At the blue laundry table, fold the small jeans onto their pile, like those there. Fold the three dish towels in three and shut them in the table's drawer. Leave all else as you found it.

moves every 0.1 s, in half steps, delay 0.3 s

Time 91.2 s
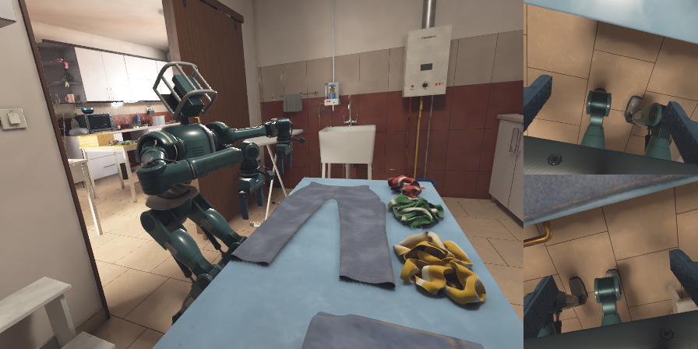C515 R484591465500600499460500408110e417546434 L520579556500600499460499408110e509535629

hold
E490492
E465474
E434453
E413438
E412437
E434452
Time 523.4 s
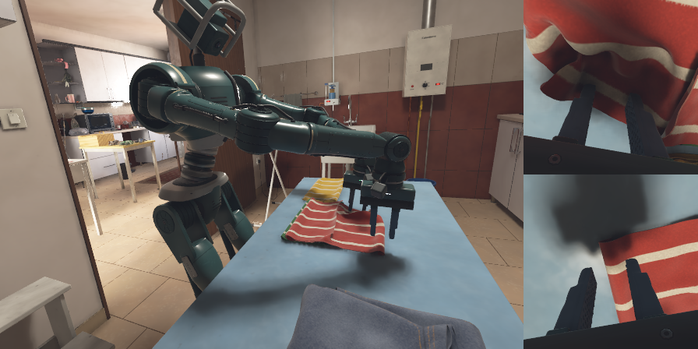C515 R567583396496600502408496539031e496513387 L571593456487599505409486539031e549518518

L509504516
L507504517
L508504518
L509504518
L509504516
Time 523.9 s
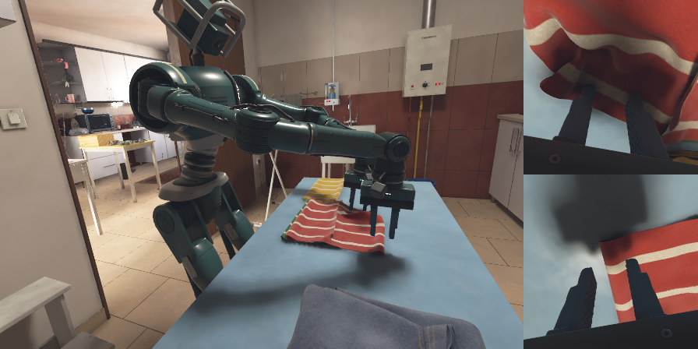C515 R567583396496600502408496539031e496513387 L572593458488599505409487539031e549518520

L507504517
L508504518
L508504518
L505504511
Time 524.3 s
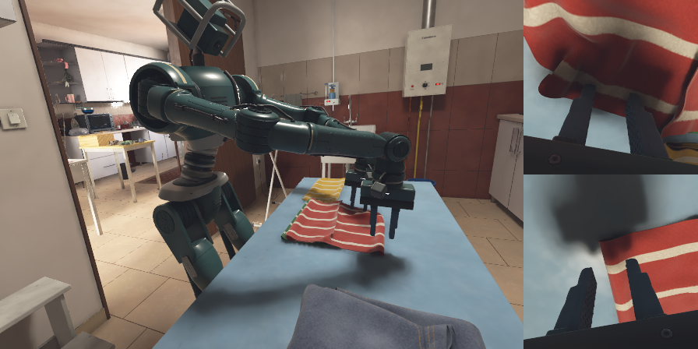C515 R567583396496600502408496539031e496513387 L574593461488599505409487539031e549518523

hold
hold
hold
L501492502
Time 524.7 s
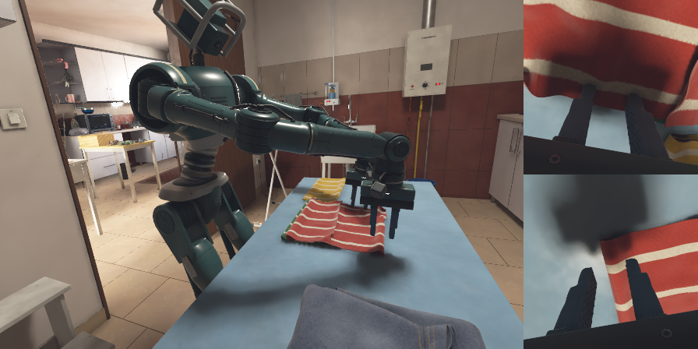C515 R567583396496600502408496539031e496513387 L575593463488599505409487539031e550518524

L502484504
L506472504
L507466501
L516464496
L523466488500500496500
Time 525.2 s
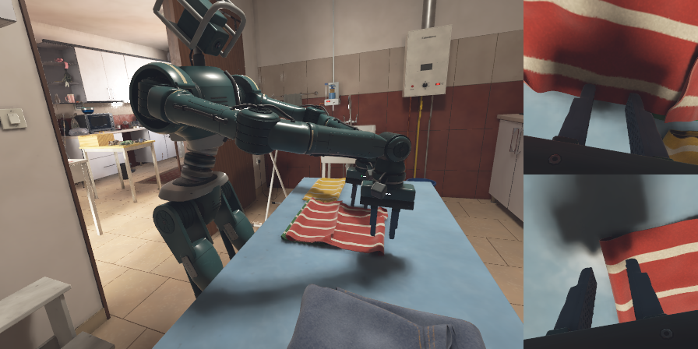C515 R567583396496600502408496539031e496513387 L576591464488599505409486539031e550516525

L535470479499500492500
L543476474497500493500
L541486474497500493500
L534498477497500493500
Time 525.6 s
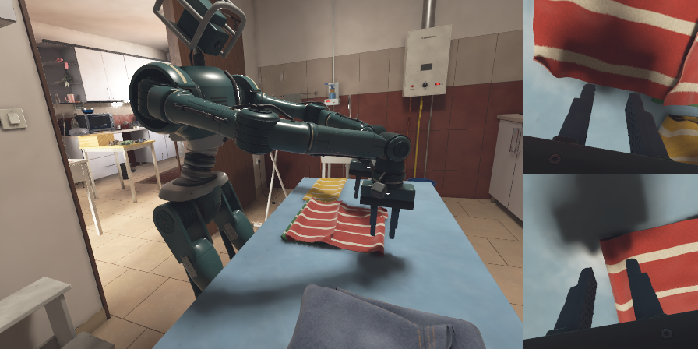C515 R567583396496600502408496539031e496513387 L580583462490599505409488539031e551513523

L525504481497500493500
L518504486498500494500
L510504494
hold
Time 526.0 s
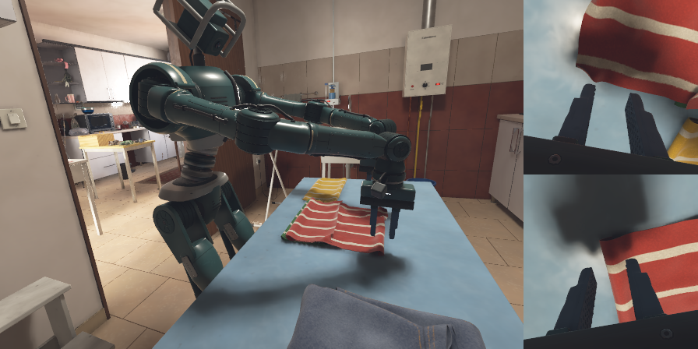C515 R567583396496600502408496539031e496513387 L588581457494600503408494539031e550512515

hold
hold
L500502496500500500495
R500502500 L500504489
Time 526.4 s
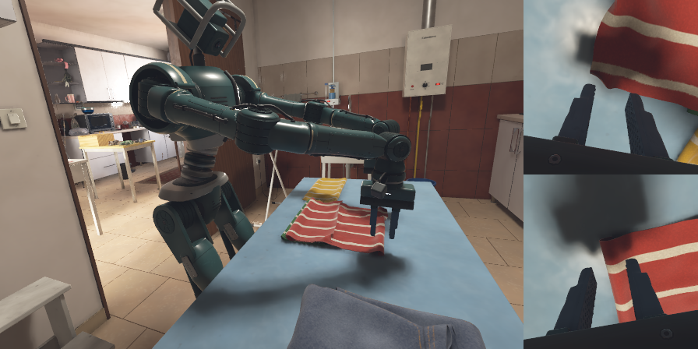C515 R567583396496600502408496539031e496513387 L590582455496600502408496539031e550512514

R500506500 L501506482
R500508500499500498500 L502506478499500498500
R500510500 L503510477
R500512500 L503514477
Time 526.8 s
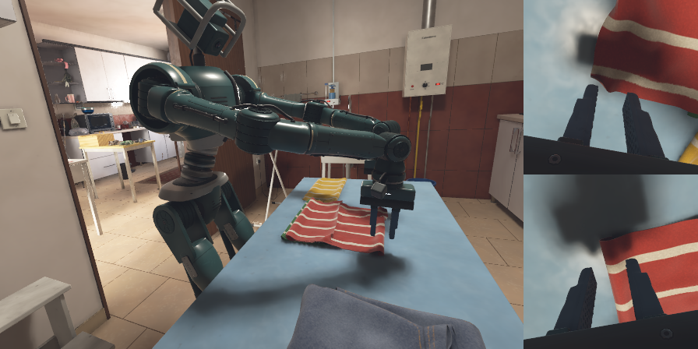C515 R567583396496600502408496539031e496514387 L590583453496600502408496539026e549512511

R500514500 L503516481
R500514500 L504518488499502498500
R500516500 L504522494
R500518500 L506526498
